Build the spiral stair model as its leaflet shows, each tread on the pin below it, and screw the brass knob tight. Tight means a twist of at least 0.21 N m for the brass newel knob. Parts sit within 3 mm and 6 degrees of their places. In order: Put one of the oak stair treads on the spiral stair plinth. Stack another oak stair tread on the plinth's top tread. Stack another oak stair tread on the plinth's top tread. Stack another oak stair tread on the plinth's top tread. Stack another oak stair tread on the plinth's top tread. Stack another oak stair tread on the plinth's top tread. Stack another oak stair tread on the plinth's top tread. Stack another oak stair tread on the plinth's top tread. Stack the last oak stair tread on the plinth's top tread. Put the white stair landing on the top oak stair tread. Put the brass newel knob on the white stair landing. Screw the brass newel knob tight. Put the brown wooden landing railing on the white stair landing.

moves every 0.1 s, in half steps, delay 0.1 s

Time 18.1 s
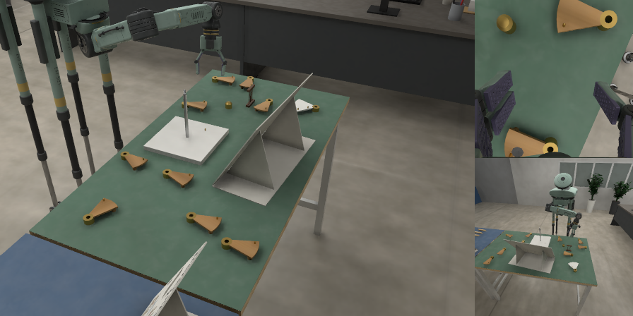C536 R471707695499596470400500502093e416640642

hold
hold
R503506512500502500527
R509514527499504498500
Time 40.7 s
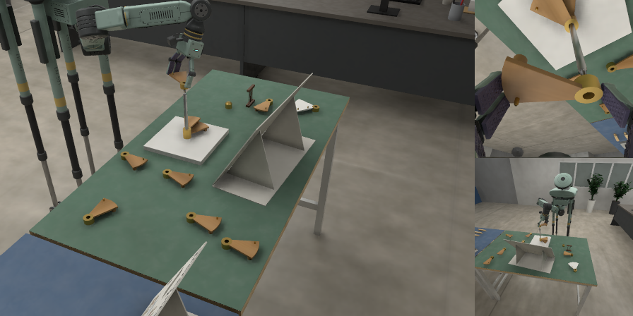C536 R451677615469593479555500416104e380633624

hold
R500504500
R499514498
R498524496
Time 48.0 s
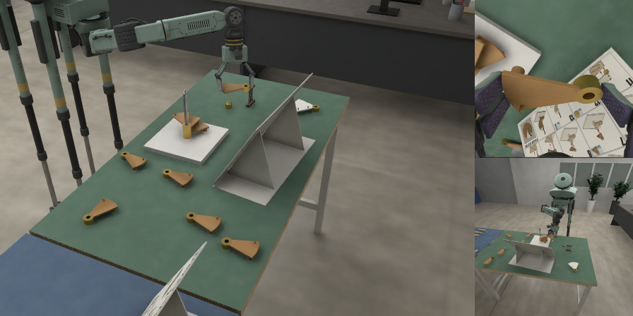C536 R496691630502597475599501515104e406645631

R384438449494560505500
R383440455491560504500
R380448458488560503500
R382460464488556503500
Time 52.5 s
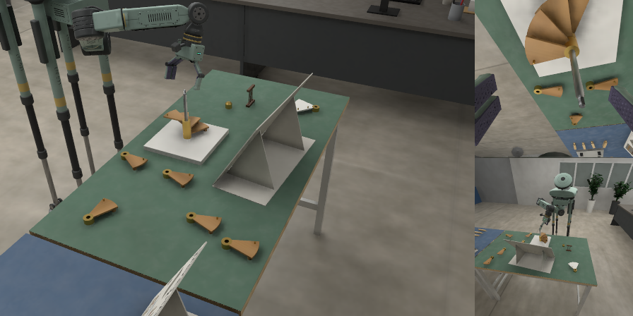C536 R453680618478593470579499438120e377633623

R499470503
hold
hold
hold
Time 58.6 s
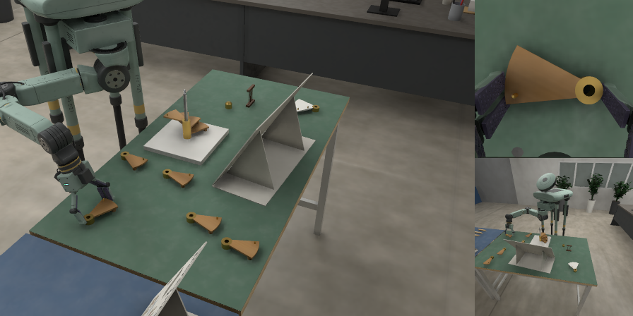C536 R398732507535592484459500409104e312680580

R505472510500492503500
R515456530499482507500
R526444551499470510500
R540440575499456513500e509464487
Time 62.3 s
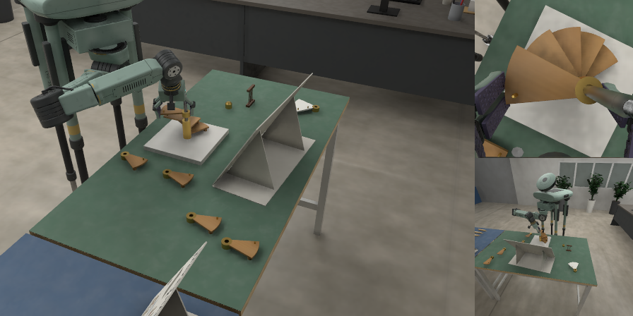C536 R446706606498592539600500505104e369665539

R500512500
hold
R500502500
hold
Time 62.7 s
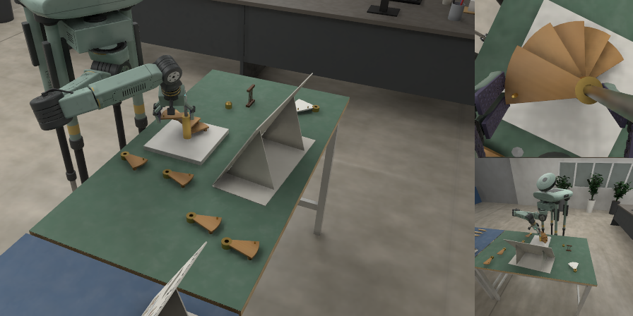C536 R446709605498592538600500505104e368666539

R500500500
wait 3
R500500500500500500516
hold
hold
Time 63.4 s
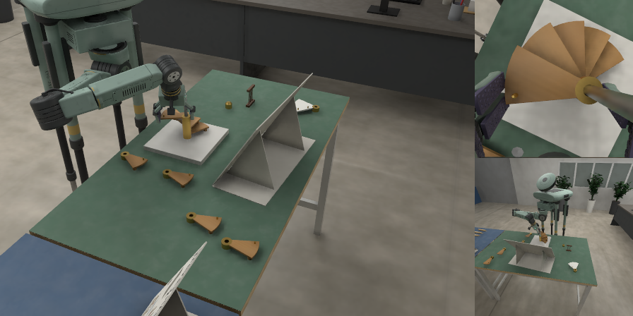C536 R446709605498592538600500505108e368666539

hold
hold
R501494490500498500500
R503488476499494499500
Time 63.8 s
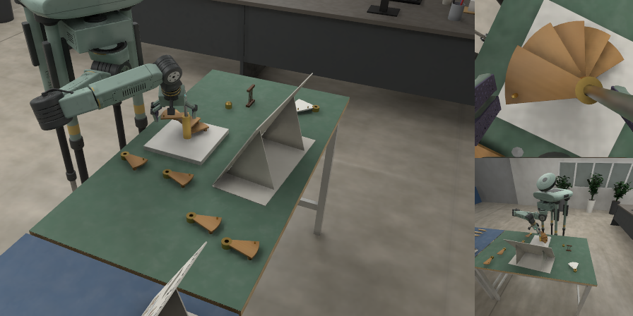C536 R446709605498592538600500505120e368666539

R506486449495482493500
R509488425492468488500
R517494396488450484500
R521504376485436481500e506522497
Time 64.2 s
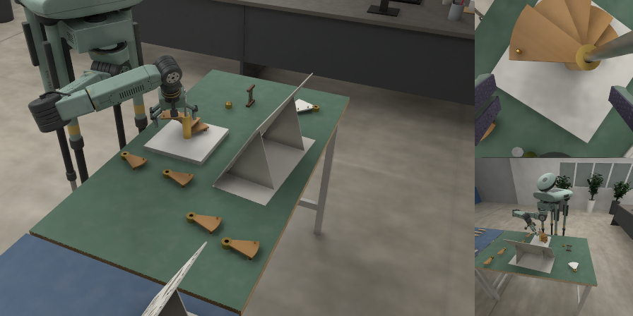C536 R448707593498594535597494522120e367668540

R528512363484424479500e501484501
R529516361481418480500e502458504
R535518358478414480500e514458502
R539522360478412483500e527476497
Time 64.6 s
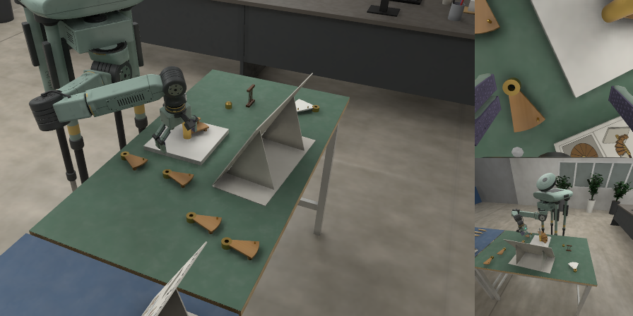C536 R454709564497597522568486572120e367667540

R544524364478412488500e537478496
R548524368478410491500e546488494
R555522369477410495500
R561522371477412498500
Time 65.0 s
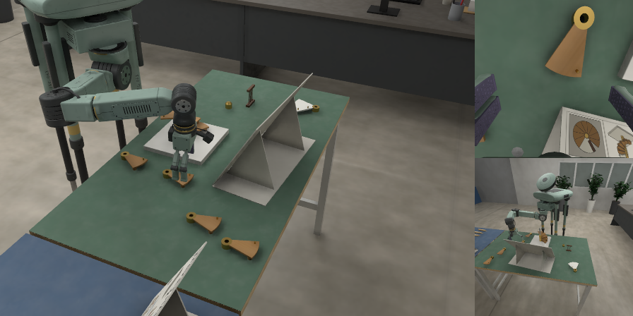C536 R463714536495600506509494599120e375664538

R569520371476410502500
R574520378476412505500
R581518379476412508500
R584518382477414514500
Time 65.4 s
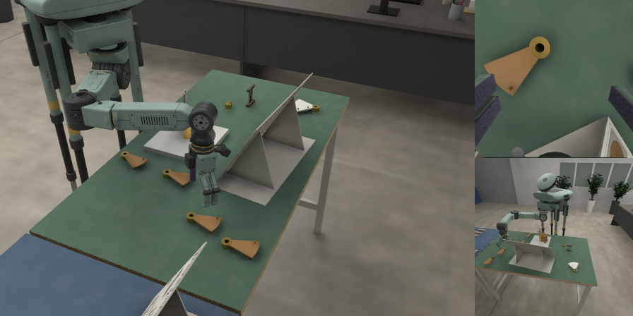C536 R478718509495599489446507584120e391665537

R587516390477418517500
R590516393475420518500
R582516407479432516500
R569514428484448515500
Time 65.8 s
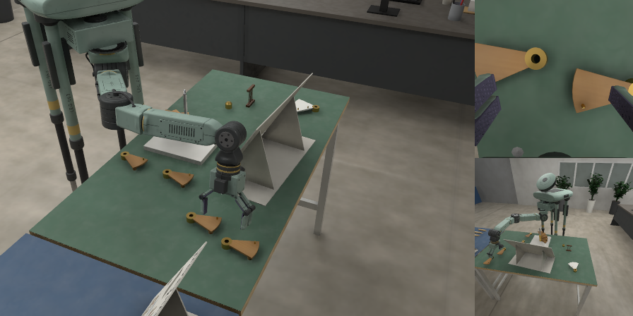C536 R496722486494596472408505539120e415666541

R550512448486462512500
R534512469489476506500
R518508484492488503500
hold
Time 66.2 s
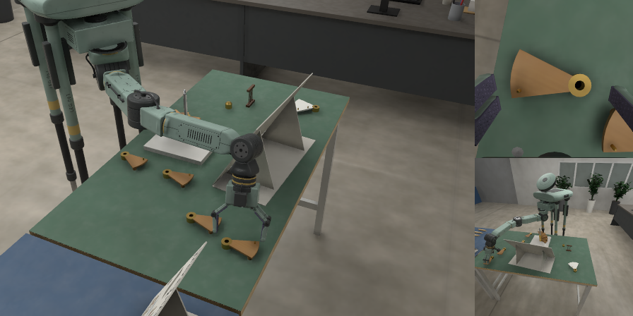C536 R505725477494593464401500516120e432670548

hold
hold
R500514500
R500528500
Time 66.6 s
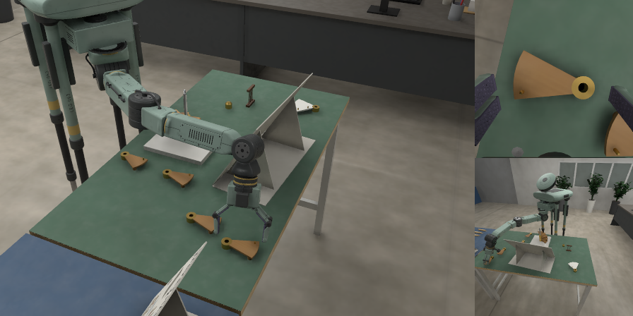C536 R505725476494593463401500515120e433670548

R500534500
R500528500500500500473
R500518500
hold
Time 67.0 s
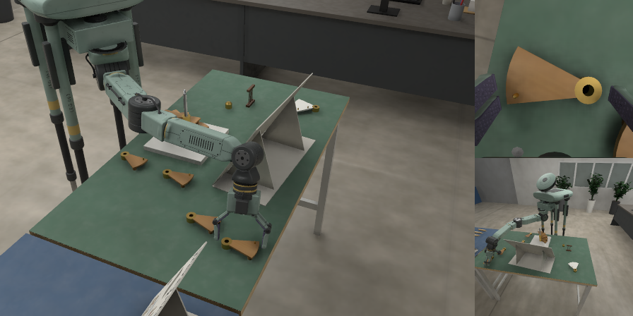C536 R505731476494593463401499515117e433673548

hold
hold
hold
R500498500
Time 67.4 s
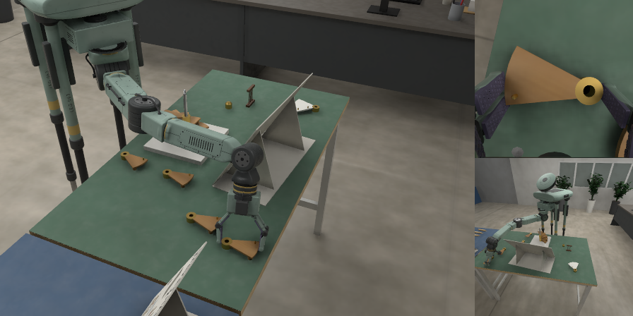C536 R505732476494593463401500515104e433673548

R499486501
R496470507501504499500
R484446518503514494500
R470430532505526491500
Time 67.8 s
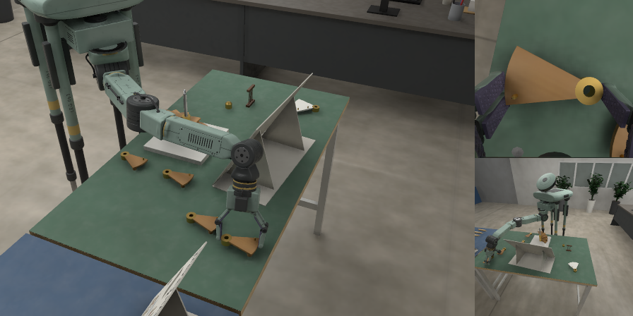C536 R505728477494593463401501517104e432672547

R450420552507542487500
R438420571509556484500
R429426584512566484500
R425432594515570487500
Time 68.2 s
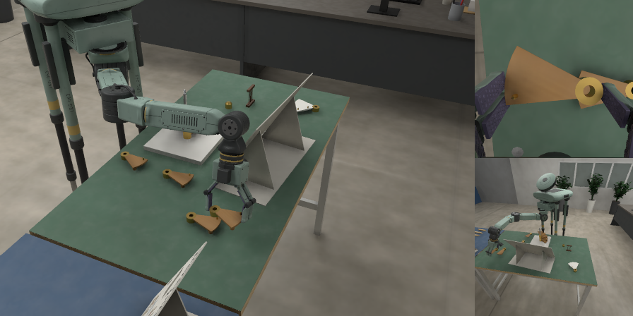C536 R494712489494595469413510548104e417662542

R424440601515572487500e420472489
R424444604515574489500e425478493
R427448607515574492500e433476499
R431452608514574497500e438450511
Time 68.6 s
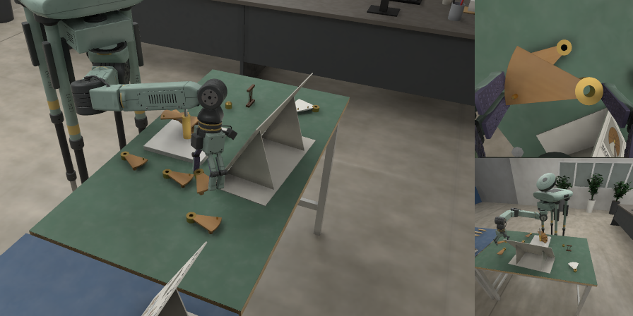C536 R478699510491598482450511586104e398655540

R433454615513574498500e440440518
R436456617514572499500e444450519
R444460617514568502500
R449462621514566505500e462474514
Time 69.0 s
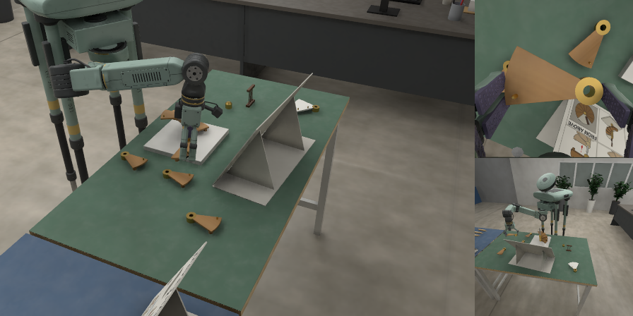C536 R466691532488599493494506600104e384644543

R454462624514564508500e468476514
R458464629513562509500
R463466629513558512500e478464521
R468468633515556514500e488484510
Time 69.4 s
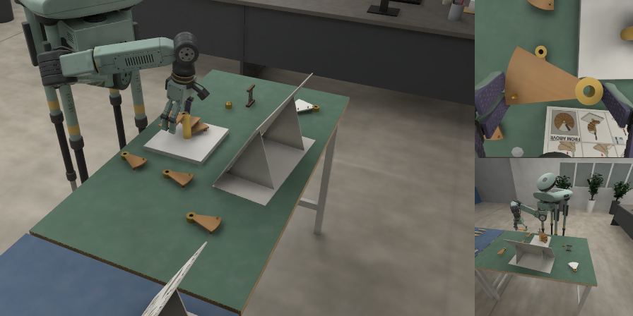C536 R455682561484598510545499589104e376637547

R472472631515554514500e501508496
R477476628513550515500e511518488
R482482617513542515500e521522486
R487488597510532512500e519512491
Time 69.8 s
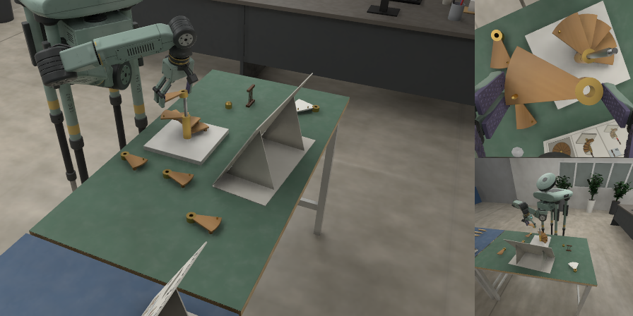C536 R449677588481595524575499566104e376636548

R492496568509522508500e518516489
R498502541506514505500e518522486
R501504520e514522488
hold
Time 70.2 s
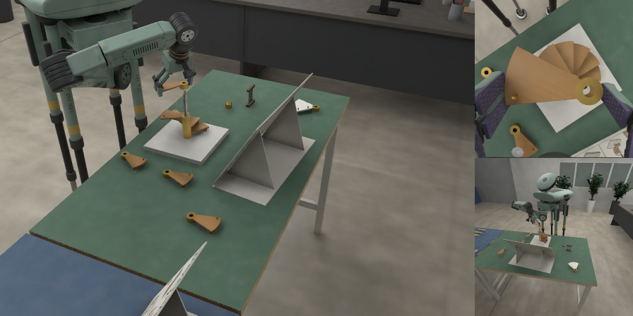C536 R448677601480593531584500555104e379639545

hold
R499510501
R500520503501500501500
R500526503
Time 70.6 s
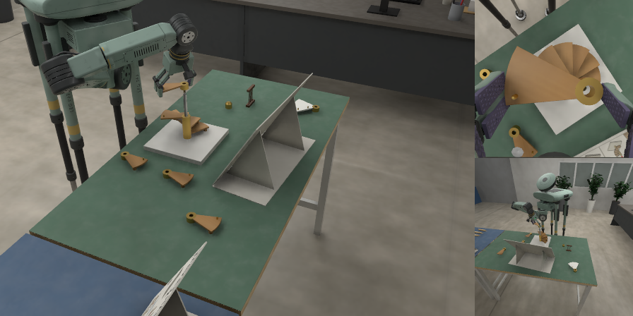C536 R448678601479593531584500554104e380641545

R501530501
R500538500
R499548499
R500566500
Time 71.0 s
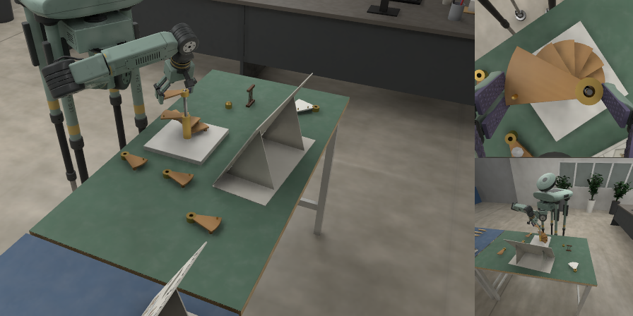C536 R448686601479592532584501555104e380644543

R501580499
R501574499
R500552500
R499534501
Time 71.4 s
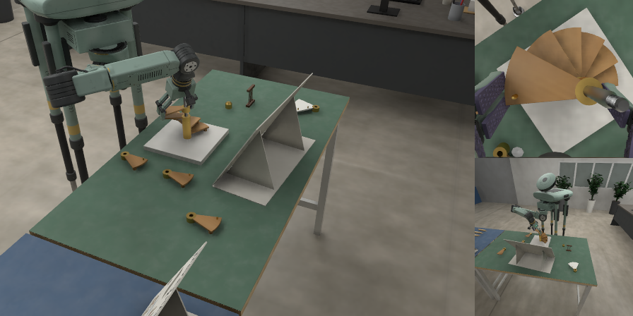C536 R448701601478592532584501555104e380650541

R500520500
R500510500
hold
R500502500
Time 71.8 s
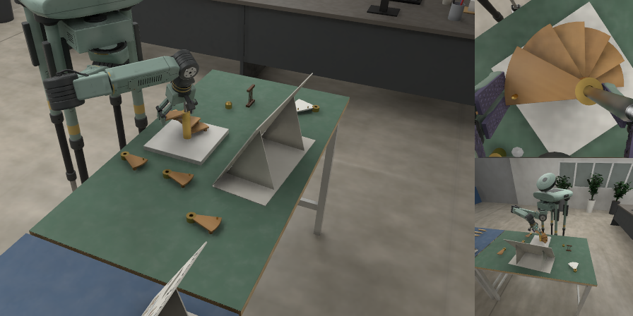C536 R448705601479592532584500555104e380652541

hold
R500500500500500500500
hold
hold
hold
R500500500500500500516
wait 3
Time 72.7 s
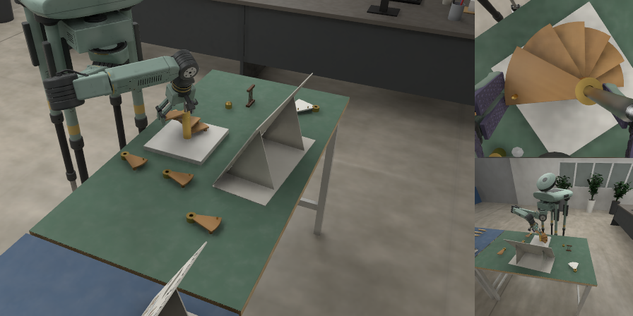C536 R448705601479592532584500555109e380652541

hold
hold
hold
R505496491
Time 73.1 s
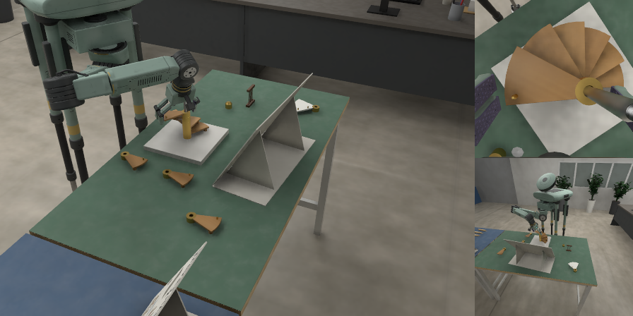C536 R448705601479592532584500555120e380652541

R512490478499496499500
R518488454498486496500
R522490428500474492500
R524498403499456486500
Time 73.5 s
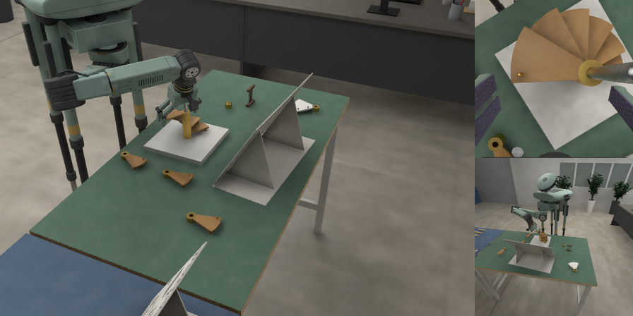C536 R450703594479593530580498560120e380652540

R525510381498440482500e494510497
R521520373495428482500e495482506
R520526369492422482500e497482506
R521530367492416485500e503490503
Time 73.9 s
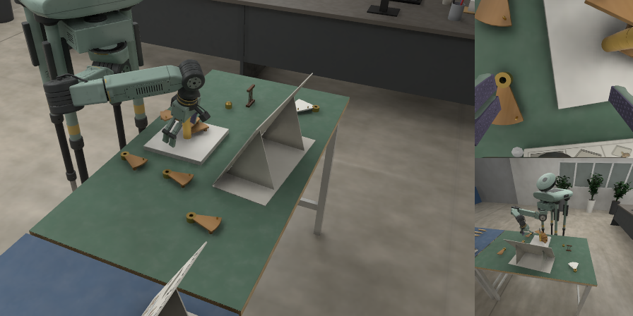C536 R455705573480595522551491586120e380655540

R521534365491412486500e508498500
R525534366490412491500e516492501
R528534371488414495500e521500498
R535534370484414499500
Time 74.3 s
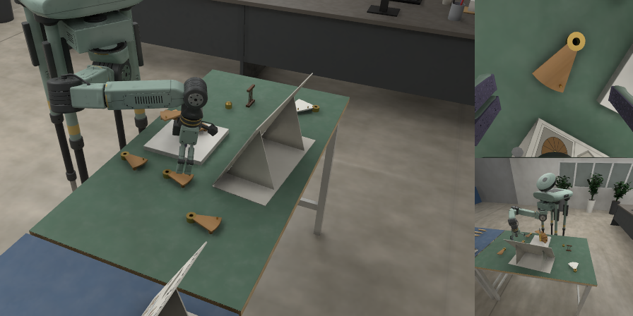C536 R461712541480598503482494598120e381654540

R541534372485416502500
R547532378483418506500
R549530382481424509500
R547526399482434511500
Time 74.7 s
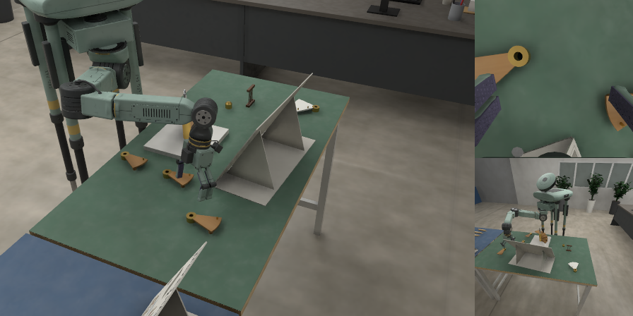C536 R469719515482597482429500571120e389657539

R542522422485450511500
R532520445488464508500
R520518467490478505500
R508512486
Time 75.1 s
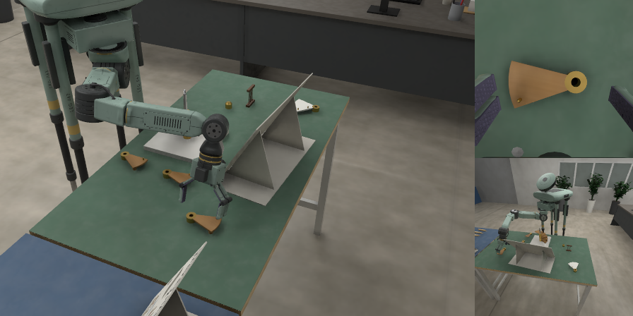C536 R477723501483594469411499546120e399659539

R504506496496496499500
hold
hold
R500512500500500500500
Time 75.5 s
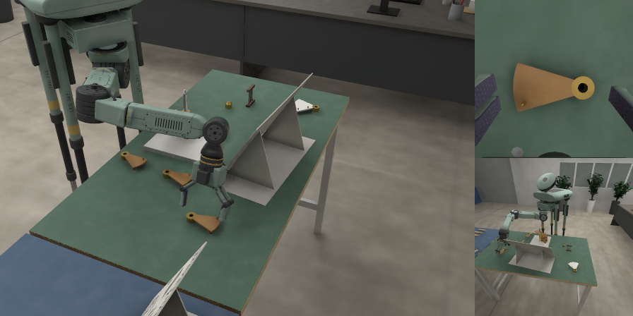C536 R478725499484593466409500542120e399660539

R501528501
R501534501
R500528500500500500473
R500518500
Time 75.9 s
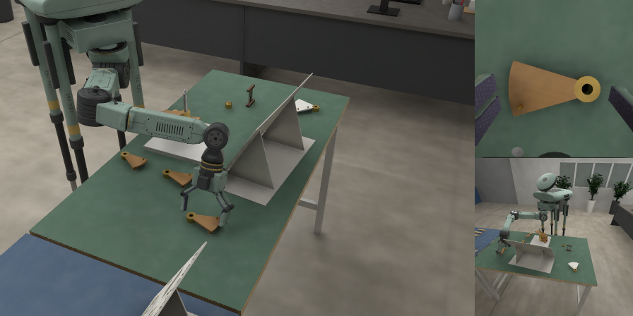C536 R478730499484593466409500542120e400662538

hold
hold
hold
hold
